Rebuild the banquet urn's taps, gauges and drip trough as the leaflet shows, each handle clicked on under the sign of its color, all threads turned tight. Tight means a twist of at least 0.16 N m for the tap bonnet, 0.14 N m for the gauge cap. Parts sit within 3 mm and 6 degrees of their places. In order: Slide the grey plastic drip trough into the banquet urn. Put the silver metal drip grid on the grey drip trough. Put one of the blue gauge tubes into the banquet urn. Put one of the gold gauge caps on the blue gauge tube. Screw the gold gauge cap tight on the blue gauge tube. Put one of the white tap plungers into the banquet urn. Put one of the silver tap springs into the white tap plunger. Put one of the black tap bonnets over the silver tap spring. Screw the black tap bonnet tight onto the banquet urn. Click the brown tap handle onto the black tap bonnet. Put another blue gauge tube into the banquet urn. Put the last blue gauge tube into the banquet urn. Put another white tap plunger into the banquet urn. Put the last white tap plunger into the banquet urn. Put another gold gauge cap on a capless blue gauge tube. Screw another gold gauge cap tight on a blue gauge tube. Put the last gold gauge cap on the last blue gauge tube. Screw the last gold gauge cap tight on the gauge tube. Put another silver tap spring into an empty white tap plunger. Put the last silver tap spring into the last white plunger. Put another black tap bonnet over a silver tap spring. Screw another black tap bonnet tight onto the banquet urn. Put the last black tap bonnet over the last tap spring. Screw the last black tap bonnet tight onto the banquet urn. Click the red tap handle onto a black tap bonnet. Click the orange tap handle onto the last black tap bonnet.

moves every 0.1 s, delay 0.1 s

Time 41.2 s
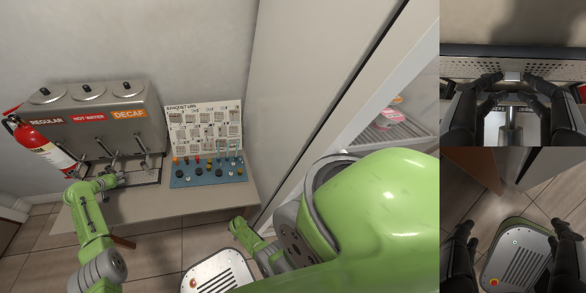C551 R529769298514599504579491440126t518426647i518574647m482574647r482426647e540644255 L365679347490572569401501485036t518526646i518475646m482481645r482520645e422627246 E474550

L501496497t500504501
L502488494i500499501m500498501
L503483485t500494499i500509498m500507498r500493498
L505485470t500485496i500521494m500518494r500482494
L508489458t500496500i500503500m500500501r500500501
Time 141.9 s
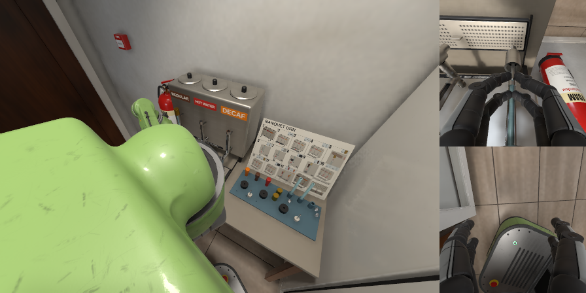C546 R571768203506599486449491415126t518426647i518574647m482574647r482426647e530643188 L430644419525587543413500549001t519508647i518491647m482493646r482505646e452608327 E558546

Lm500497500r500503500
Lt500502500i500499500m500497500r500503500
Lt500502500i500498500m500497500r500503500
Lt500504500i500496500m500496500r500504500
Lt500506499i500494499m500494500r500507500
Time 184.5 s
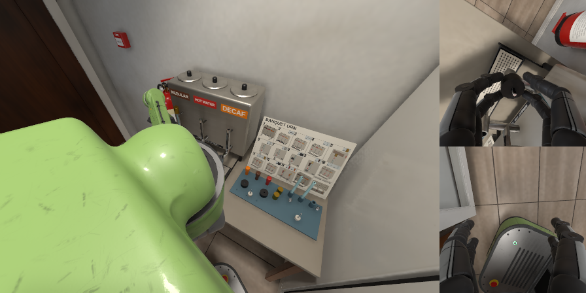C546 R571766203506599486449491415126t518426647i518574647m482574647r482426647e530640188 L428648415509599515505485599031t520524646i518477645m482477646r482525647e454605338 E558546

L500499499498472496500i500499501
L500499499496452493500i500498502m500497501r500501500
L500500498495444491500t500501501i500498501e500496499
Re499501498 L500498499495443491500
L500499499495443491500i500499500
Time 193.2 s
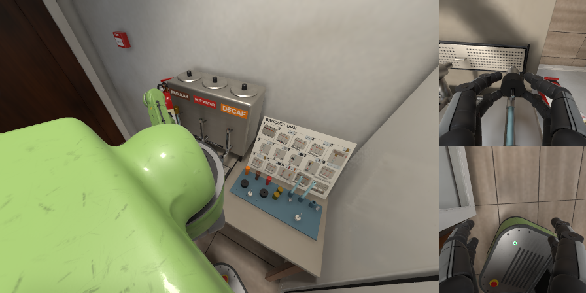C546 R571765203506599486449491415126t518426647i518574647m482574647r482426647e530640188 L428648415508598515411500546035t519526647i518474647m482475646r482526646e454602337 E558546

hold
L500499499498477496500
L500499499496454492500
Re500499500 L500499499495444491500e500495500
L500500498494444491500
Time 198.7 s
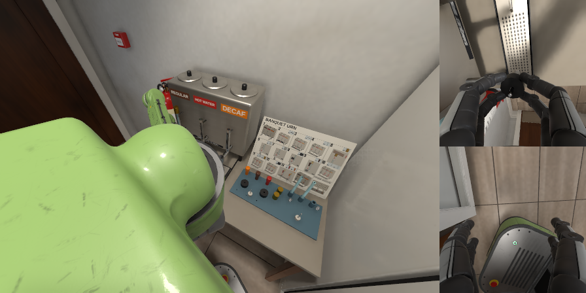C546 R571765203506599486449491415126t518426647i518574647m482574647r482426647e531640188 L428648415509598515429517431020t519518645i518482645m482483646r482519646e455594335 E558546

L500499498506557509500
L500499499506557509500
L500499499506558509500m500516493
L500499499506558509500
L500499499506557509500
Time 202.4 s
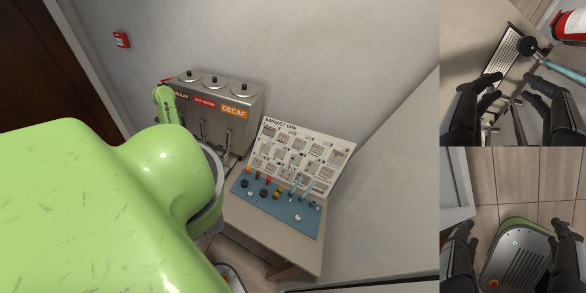C546 R570765203506599486449491415126t518426647i518574647m482574647r482426647e530640189 L446636405506597525491476597033t519525646i518475647m482473647r482524646e464608325 E558546

L535501478504481496500t499500500i500499500m500502500r500501500
L535501479504481496500i500497501
L534501480504482496500t500503501i500495501
L534501481504482496500
L534501483503481496500
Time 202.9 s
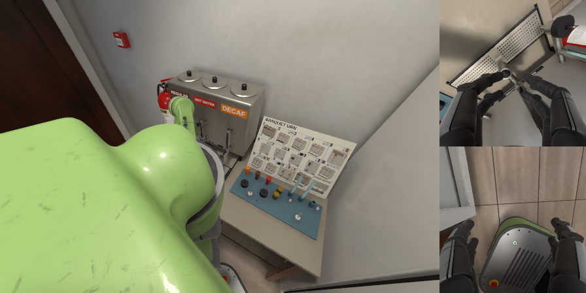C546 R570765203506599486449491415126t518426647i518574647m482574647r482426647e530640189 L466636394501593536456468584032t518524647i518476647m482476647r482525646e476618306 E558546

L534500484502481496500
L534500485502482496500
L535499486502482496500
L536500486501481495500
L538501485501482495500
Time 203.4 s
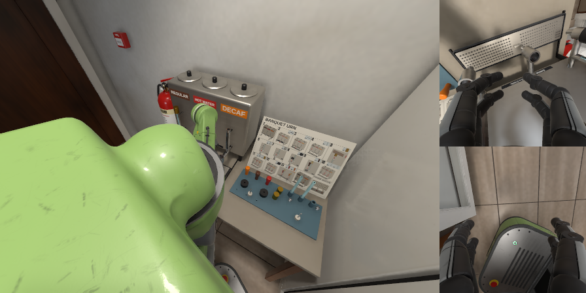C546 R570765203506599486449491415126t518426647i518574647m482574647r482426647e530640189 L482636388495592540431468565033t518524647i518476647m482476647r482525646e482620298 E558546

L542503482501482495500
L545506478501482494500
L547510477501483493500e507503485
L548512479502485493500e507504488
L549515484501487493500e508503494
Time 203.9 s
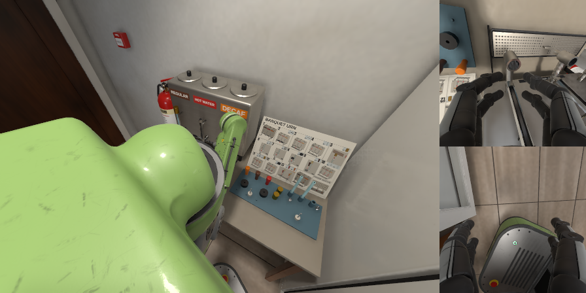C546 R570765203506599486449491415126t518426647i518574647m482574647r482426647e530640189 L505640378491591540411474538033t518524647i518475647m482476647r482525646e487619290 E558546

L550518489500488492500e510501500
L550520493499489491500e511501505
L549521494498490491500e513500508
L547521493496492490500e513500509
L542520492494493490500
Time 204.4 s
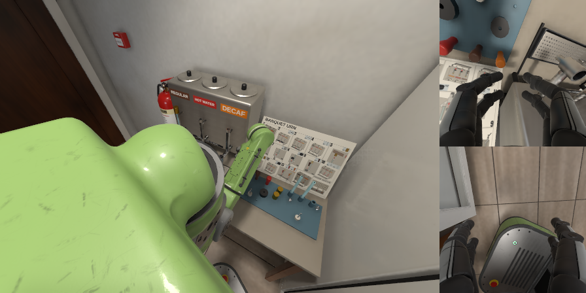C546 R570765203506599486449491415126t518426647i518574647m482574647r482426647e530640189 L531650373495592538403487519033t518524647i518475647m482476647r482525646e492620291 E558546

L535517492492496492500
L527513493492499494500
L518508495494501496500
L511505497496502497500
L505502498498502498500
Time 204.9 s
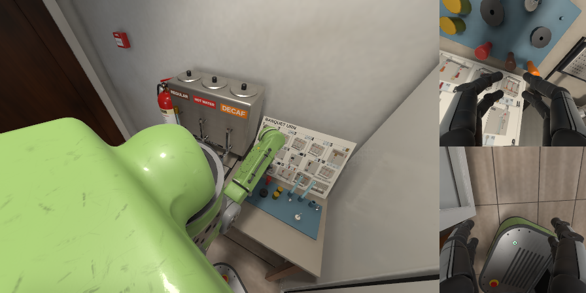C546 R570765203506599486449491415126t518426647i518574647m482574647r482426647e530640189 L546657370503596527401499515033t518524647i518475647m482476647r482525646e498619295 E558546

hold
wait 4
L499499500
hold
L499500500
hold
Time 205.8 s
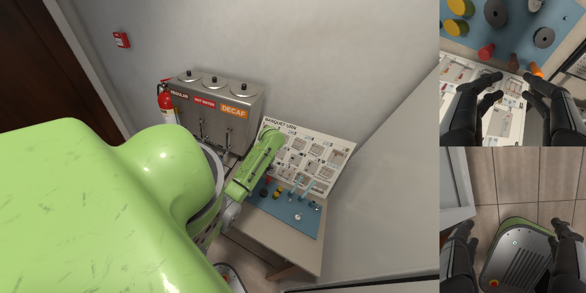C546 R570765203506599486449491415126t518426647i518574647m482574647r482426647e530640189 L547658370505597526401501516033t518524647i518475647m482476647r482525646e498619296 E558546

hold
hold
L499505499t500499500i500501500m500501500r500499501
L499512499
L499517499r500499500
L499517500
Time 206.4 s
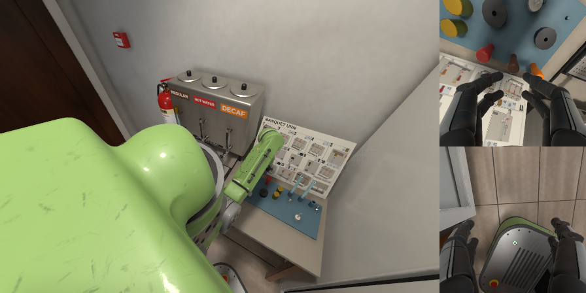C546 R570765203506599486449491415126t518426647i518574647m482574647r482426647e530640189 L547660370505597525401500516031t518524647i518476647m482476647r482524647e498620296 E558546

L499514499
L499509499
hold
hold
hold
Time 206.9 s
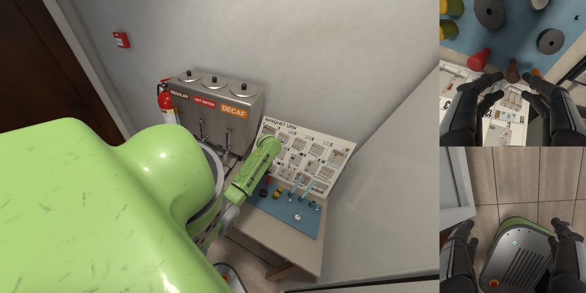C546 R570765203506599486449491415126t518426647i518574647m482574647r482426647e530640189 L547667370505597526401500516031t518523647i518476647m482477647r482524646e497622295 E558546

Lt500495500i500505500m500505500r500495500
Lr500490500
Lt500494500i500505500m500505500r500496500
Lt500495500i500505500m500505500r500495500
Lt500499500i500501500m500505500r500497500
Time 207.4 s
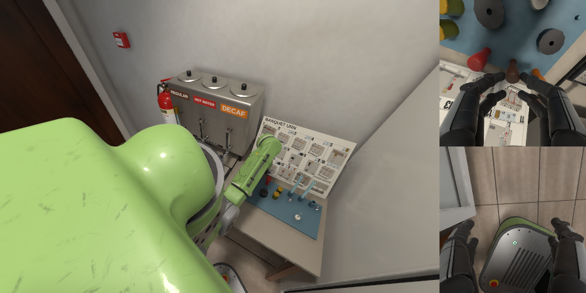C546 R570765203506599486449491415126t518426647i518574647m482574647r482426647e530640189 L547667370505597526401501516022t518518647i518480647m482482647r482517646e497622295 E558546

Lt500489496i500516494m500514495r500485495
Lt500480490i500530485m500526486r500473486
Lt500477489i500532483m500526485r500473485
L500496499t500481491i500527487m500515492r500485492
L500490499t500481492i500527488
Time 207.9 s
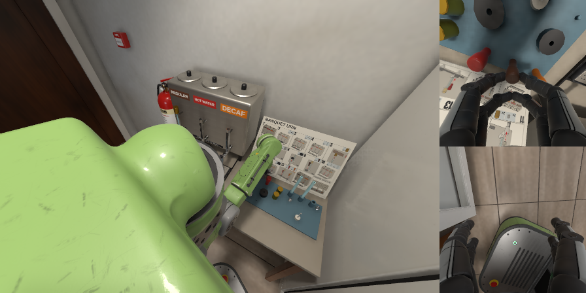C546 R570765203506599486449491415126t518426647i518574647m482574647r482426647e530640189 L547667370505597526401500516017t518516646i518482646m482494642r482505642e497622295 E558546

L500484499t500482492i500526489m500513494r500486494
L499480500i500525489m500512494r500487494
L499480500t500483493i500524490m500511495r500488494
L499484499t500484493i500523490m500511495r500489494
L499490499t500485494i500522491m500510496r500490495
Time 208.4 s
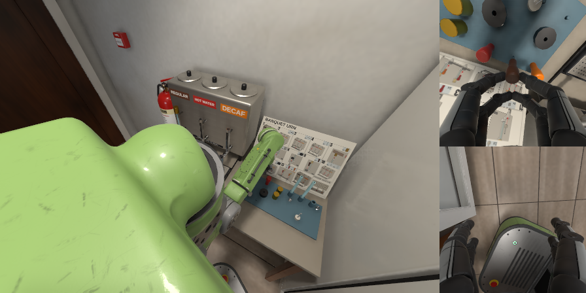C546 R570765203506599486449491415126t518426647i518574647m482574647r482426647e530640189 L547658370505596526401501516018t518516646i518482646m482494642r482505643e498619296 E558546

Lm500509496r500491496
L500498500i500521492
Lt500486494m500509496r500492496
Li500520492m500508496
L496496500t500487495m500508497r500493497
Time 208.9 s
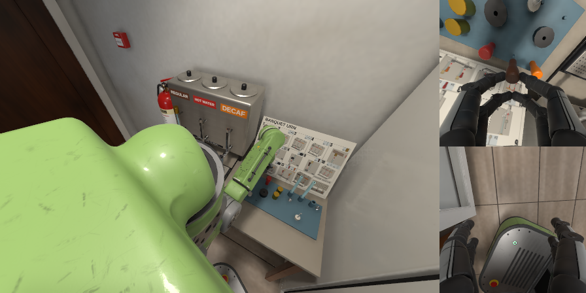C546 R570765203506599486449491415126t518426647i518574647m482574647r482426647e530640189 L547657370505597526401501516018t518516646i518482646m482493643r482505643e498618296 E558546

L490489501501500497500i500519493m500507497
L482481504501501496500
L474475507501501495500
L466472509502502496500
L459472509503502497500
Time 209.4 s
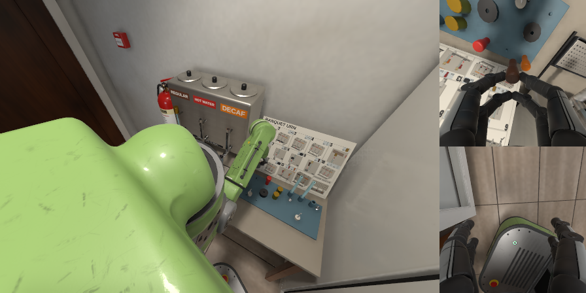C546 R570765203506599486449491415126t518426647i518574647m482574647r482426647e530640189 L537647373512595528402507518018t518516646i518482646m482493643r482505643e493617294 E558546

L454473509503503499500i500518493m500506497r500494497
Re500499500 L452473508504503500500t500488495e488502500
L451474507504503501500e489502500
L450475507504502502500e490498500
L449477509504502502500e489493501
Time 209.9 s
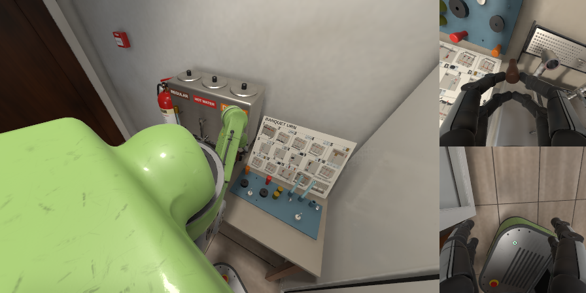C546 R570765203506599486449491415126t518426647i518574647m482574647r482426647e530639189 L515634377514593533403506523018t518516646i518482646m482493643r482505643e488616293 E558546

L449480511504502502500
L449486515505503502500
L450493521506503502500
L452500526506503502500
L454505530505504503500
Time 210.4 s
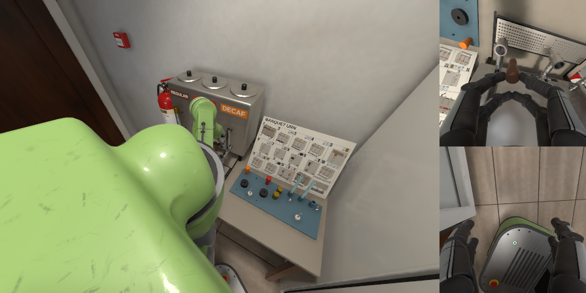C546 R570765203506599486449491415126t518426647i518574647m482574647r482426647e531639189 L486628387514590541404502529018t518516646i518482646m482493643r482505643e481615298 E558546

L454504530504504503500
L453498528503504503500
L451492525501505503500
L451488523499505503500
L451489523497505503500
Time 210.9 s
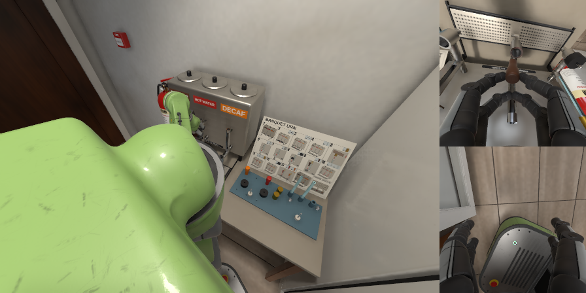C546 R570765203506599486449491415126t518426647i518574647m482574647r482426647e531639189 L464627400514590542407497537018t518516646i518482646m482493643r482505643e473613309 E558546

L451492524494505504500
L452493525493505503500
L455492526493505503500
L461492525493505503500
L469492522495504502500
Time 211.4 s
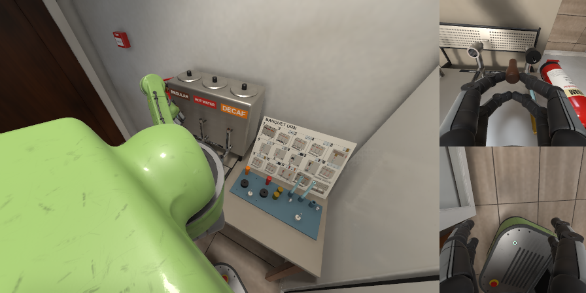C546 R571765203506599486449491415126t518426647i518574647m482574647r482426647e531639189 L439623412514595529412499547018t518516646i518482646m482493643r482505643e460598327 E558546

L478493517497502502500
L485495512
L493496507499500501500
hold
hold
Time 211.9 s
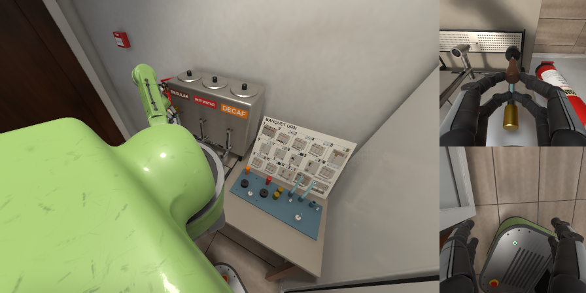C546 R571765203506599486449491415126t518426647i518574647m482574647r482426647e531639189 L430621419514596523413500550018t518516646i518482646m482493643r482505643e452586338 E558546

hold
hold
L500499499
L500500499
L500504499
L500508499
